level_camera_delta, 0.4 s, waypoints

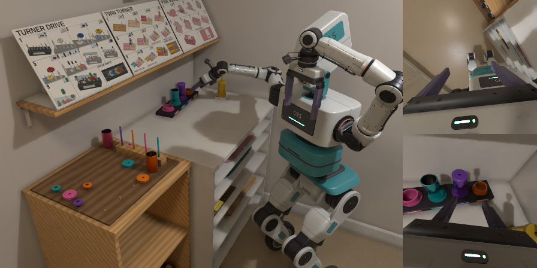R -25 774 2012, -56 66 49, 66 0 75, 76. L 366 525 1156, 0 100 0, -47 0 88, 128. Base. Camera 876, 0 48 88, 100 0 0

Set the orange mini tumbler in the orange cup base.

R480474351503480503492 L500500500 B500500500
